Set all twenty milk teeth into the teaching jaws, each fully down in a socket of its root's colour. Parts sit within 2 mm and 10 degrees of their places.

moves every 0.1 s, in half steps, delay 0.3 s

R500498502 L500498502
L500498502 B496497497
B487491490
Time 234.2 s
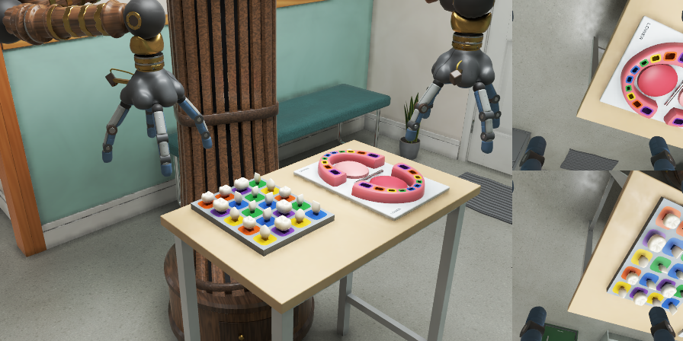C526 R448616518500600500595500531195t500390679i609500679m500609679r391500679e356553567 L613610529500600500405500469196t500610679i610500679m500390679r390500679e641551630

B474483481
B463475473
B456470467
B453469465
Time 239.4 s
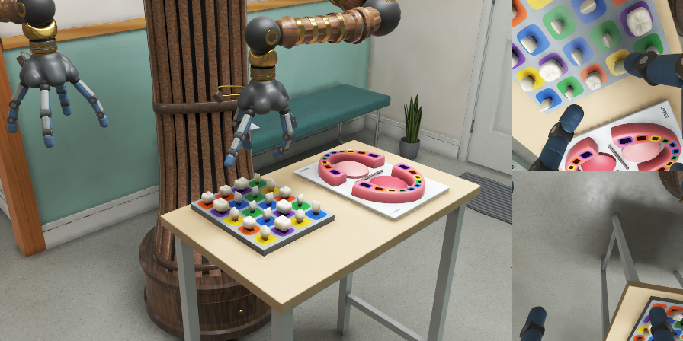C526 R378616560500600500599500514195t500390679i609500679m500609679r391500679e301553629 L506634556500600500418500557062t500547679i646500658m500466680r354500658e587563622

L489552507498518500500t500488500m500506499
L495546507498518500500t500488500
L499534504500516500500t500494500m500502499e494508499
L500518504500510500500t500496497i498500502m500509496r502500502e496500497
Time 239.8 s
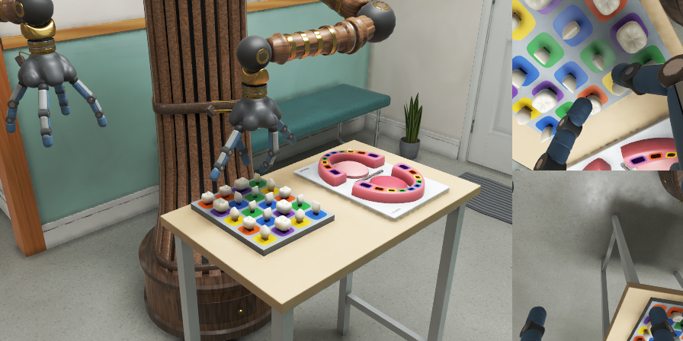C526 R377616560500600500599500514195t500390679i609500679m500609679r391500679e300553630 L501647558500600500429500570032t500530679i646500658m500478679r354500658e583569621

L500506502t500498500i500500499m500500501r500500499
Lt500497499i499500500m500503499r501500500
Lt500490496i497500502m500512493r503500502
Lt500500501i503500497m500498501r497500497
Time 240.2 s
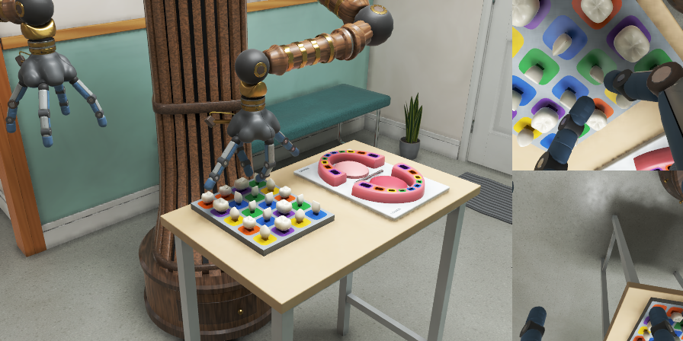C526 R377616560500600500599500514195t500390679i609500679m500609679r391500679e300553630 L500652558501600500435500576017t500522677i645500658m500485677r355500658e583570621

L502498502t500501500m500500501
Lt500496498i504500497m500506497r496500497
R503496506 L502496504t500501501i506500495m500497502r494500495
Lt500497499i503500497m500503498r497500497
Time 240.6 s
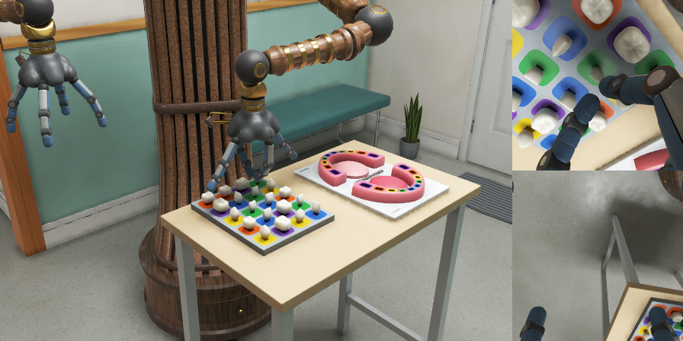C526 R377616560500600500599500514195t500390679i609500679m500609679r391500679e300553630 L500652558500600500435500576010t500517677i639500663m500488675r361500663e582570621

L502498504t500503503i504500497m500491504r496500497
Lt500502502
hold
L502500502
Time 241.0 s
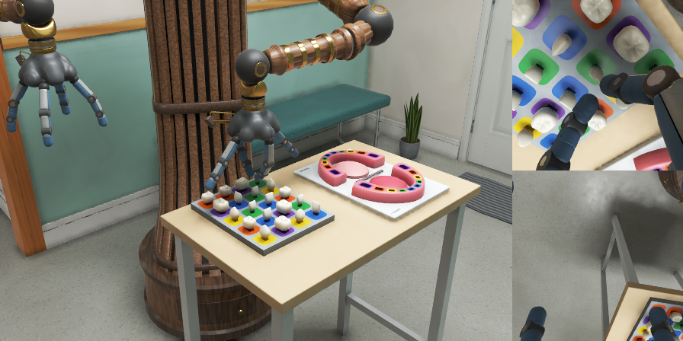C526 R378616561500600500599500514195t500390679i609500679m500609679r391500679e300553630 L500652558500600500435500576009t500516677i644500659m500488676r356500659e583570622

L502510500
L502522500
L502528500
L502530500
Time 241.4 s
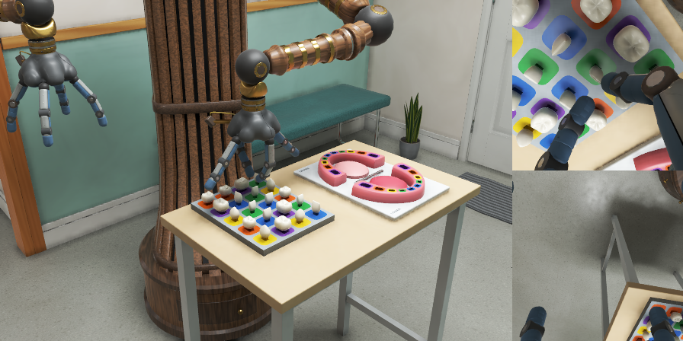C526 R378616561500600500599500514195t500390679i609500679m500609679r391500679e300553630 L500652558500600500435500576017t500519679i645500658m500482678r355500658e583570622

L500530502
L500526504e494510501
L500514502e498502498
hold
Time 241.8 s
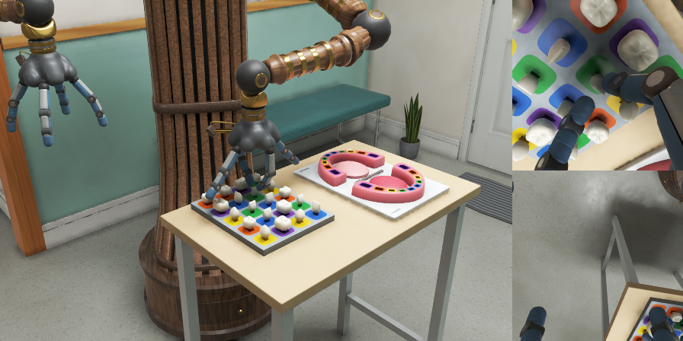C526 R378616561500600500599500514195t500390679i609500679m500609679r391500679e300553630 L500660558500600500435500576018t500519679i645500659m500482678r355500659e581574622

L502498502
hold
Lt500497500m500501501
L500500502t500495500m500504501
L500502502t500495500
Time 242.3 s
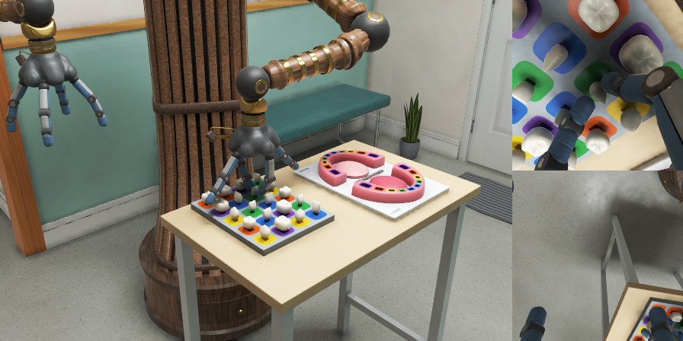C526 R378616561500600500599500514195t500390679i609500679m500609679r391500679e300553630 L500662558500600500435500576018t500519679i645500659m500482678r355500659e581574622

Lt500495500m500506500
Lt500495500m500506499
Lt500498498m500505497
Lt500494495i498500502m500510493r502500502
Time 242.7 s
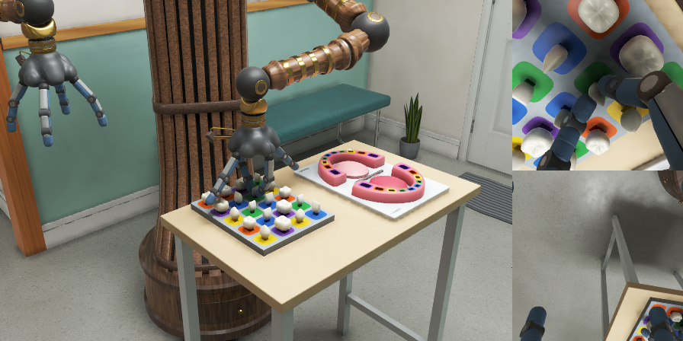C526 R378616561500600500599500514195t500390679i609500679m500609679r391500679e300553630 L500662558500600500435500576009t500514679i645500659m500485680r355500659e581575622

L502492502t500490493i494500505m500515490r506500505
L502480502i490500508r510500508
L502458504500496502500i491500507r509500507
L505440505500492502500i492500506r508500506e512476497
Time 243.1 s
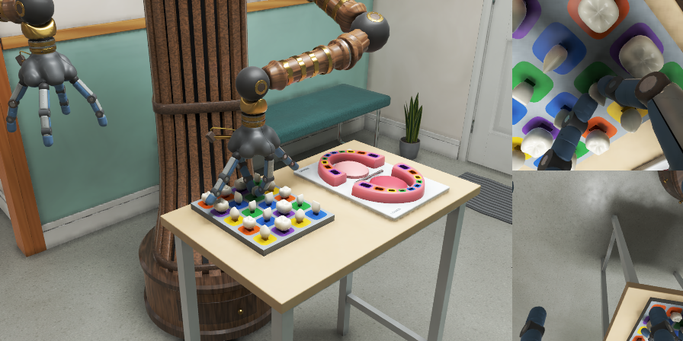C526 R378616561500600500599500514195t500390679i609500679m500609679r391500679e300553630 L500662558500600500435500576007t500513679i644500659m500487679r356500659e581575622

L518430516500486500500i492500505r508500505e523472505
L534428530500482500500i492500505r508500505e537474520
L548444546500482500500i493500505r507500505
L562464557500482500500i492500504r508500504
